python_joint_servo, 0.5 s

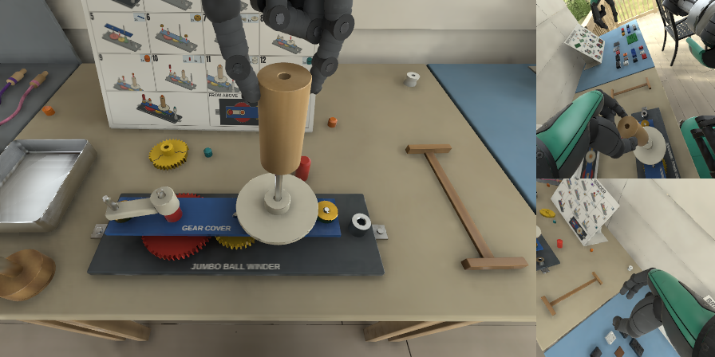R joints 140 90 -74 92 110 -104 -11, 416 -456 305, -5 9 -100, 90 44 0, 39, tips 15 20 125, 24 74 126, 7 74 125, -10 41 66, -22 39 59. L joints 115 38 -62 111 116 -80 10, 390 -12 252, -21 -5 -98, -26 97 1, 20, tips 14 -22 125, 15 -70 126, 6 -45 63, -10 -43 55, -22 -42 51. Torso joints 115. Base. Head 0 34. Camera 219 0 354, 61 0 -79, 0 -100 0
right.servo_j([2.436, 1.575, -1.291, 1.608, 1.929, -1.811, -0.196])
right.gripper.move(0.039)
right.move_thumb(0.015, 0.020, 0.125)
right.move_index(0.024, 0.074, 0.126)
right.move_middle(0.007, 0.074, 0.125)
right.move_ring(-0.010, 0.041, 0.066)
right.move_little(-0.022, 0.039, 0.059)
left.servo_j([2.013, 0.658, -1.080, 1.942, 2.030, -1.393, 0.179])
left.gripper.move(0.020)
left.move_thumb(0.014, -0.022, 0.125)
left.move_index(0.015, -0.070, 0.126)
left.move_middle(0.006, -0.045, 0.063)
left.move_ring(-0.010, -0.043, 0.055)
left.move_little(-0.022, -0.042, 0.051)
torso.move(0.115)
base.move(0.000, 0.000, 0.000)
head.move(0.001, 0.601)

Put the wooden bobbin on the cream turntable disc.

right.servo_j([2.437, 1.573, -1.289, 1.606, 1.928, -1.813, -0.196])
right.move_little(-0.022, 0.039, 0.058)
left.servo_j([1.929, 0.719, -1.149, 2.047, 1.956, -1.294, 0.158])
left.gripper.move(0.005)
left.move_thumb(0.015, -0.032, 0.123)
left.move_index(0.016, -0.060, 0.124)
left.move_ring(-0.010, -0.042, 0.055)
